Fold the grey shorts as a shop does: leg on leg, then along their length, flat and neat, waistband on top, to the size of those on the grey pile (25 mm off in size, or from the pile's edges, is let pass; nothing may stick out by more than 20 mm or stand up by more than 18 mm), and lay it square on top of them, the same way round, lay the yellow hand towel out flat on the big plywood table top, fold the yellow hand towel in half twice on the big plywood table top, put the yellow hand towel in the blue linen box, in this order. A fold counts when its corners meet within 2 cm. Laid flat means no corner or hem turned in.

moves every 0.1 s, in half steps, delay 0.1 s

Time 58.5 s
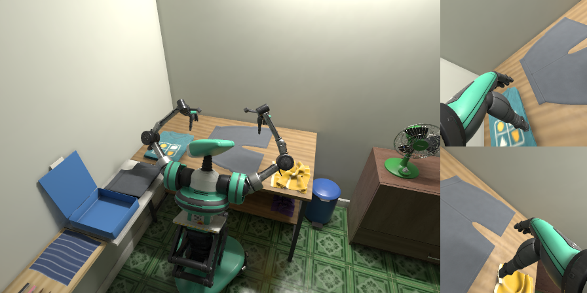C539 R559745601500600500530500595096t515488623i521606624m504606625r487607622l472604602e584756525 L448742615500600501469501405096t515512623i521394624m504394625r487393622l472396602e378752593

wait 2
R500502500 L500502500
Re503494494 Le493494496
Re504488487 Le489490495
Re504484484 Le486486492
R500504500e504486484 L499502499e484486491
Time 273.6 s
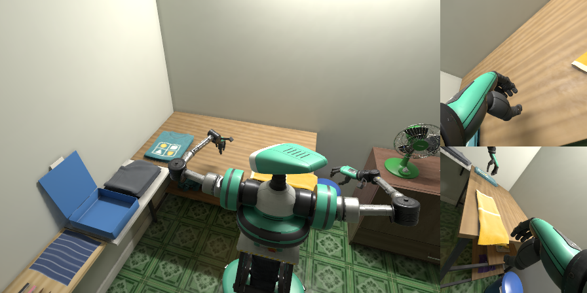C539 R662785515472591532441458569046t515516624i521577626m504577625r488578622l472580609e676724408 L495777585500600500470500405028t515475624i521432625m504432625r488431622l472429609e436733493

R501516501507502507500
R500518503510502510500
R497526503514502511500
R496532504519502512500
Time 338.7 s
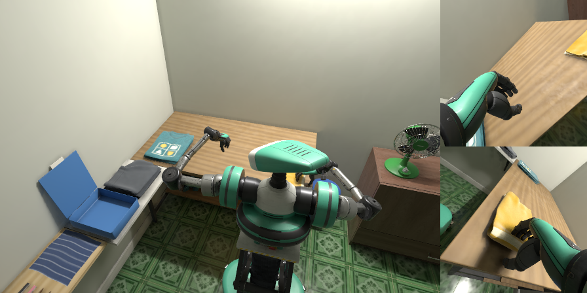C539 R624809536490599506412488546060t514509624i521584626m504584625r488584621l473587609e668761442 L499757565505600507446509417026t515474625i521432625m504433625r487432622l472430609e431736481

R527506487499502499500
R525504488497502497500
R521504490m501498500
R515506493499502499500i500499501
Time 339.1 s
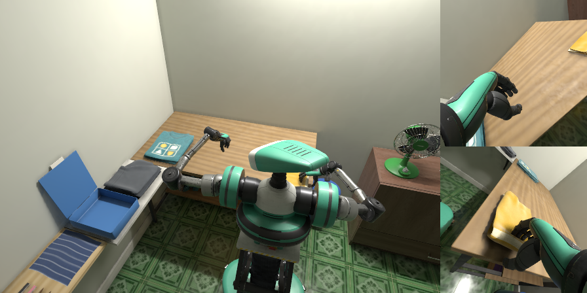C539 R629809533490599505413489547060t514509624i521584625m504584625r487585622l473587609e669760439 L499757565505600507446509417026t515474625i521432625m504433625r487432622l472430609e431736481

R511506494r500500499
hold
R506504497m500497500
hold
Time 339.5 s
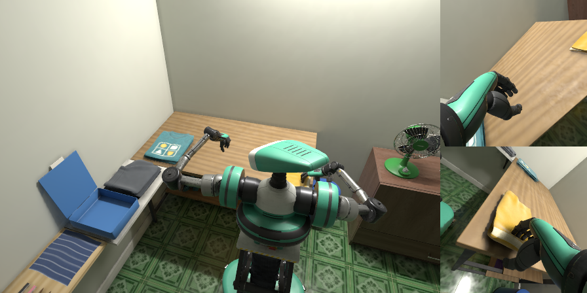C539 R630810532490599506413488548061t514509624i521585626m504585625r487585621l473587609e669760438 L499757565505600507446509417026t515474625i521432625m504433625r487432622l472430609e431736481

hold
Ri500497500
R504504498
R508504497500500500500
R511504494500502500500
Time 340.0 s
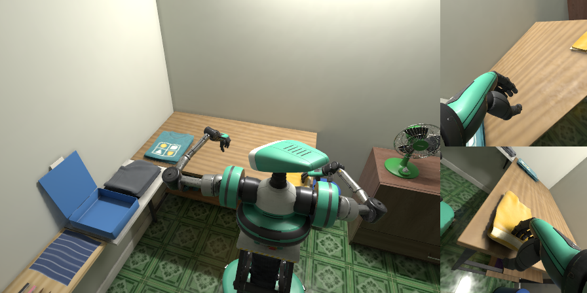C539 R631809532490599506413488548060t514509624i521584626m504584625r487585621l473587609e670760438 L499757565505600507446509417026t515474625i521432625m504433625r487432622l472430609e431736481

R511504494500502500500m500497500
R511504494500502503500r500499501
R514504494502502504500
R514504494503502506500
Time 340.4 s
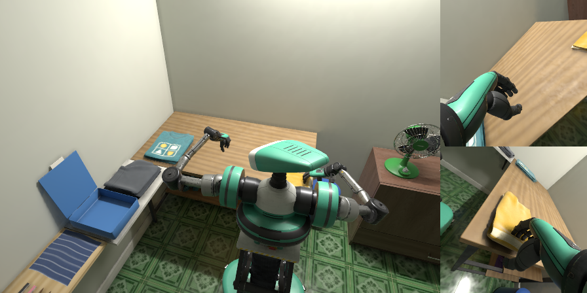C539 R633810531487599507414486549059t514509624i521584626m504584625r487585622l473587609e670759435 L499757565505600507446509417026t515474625i521432625m504433625r487432622l472430609e431736481

R514504494504502507500i499499500
R513506493506500511500r500501499
R514506494506500514500
R513508495507500515500m500499500
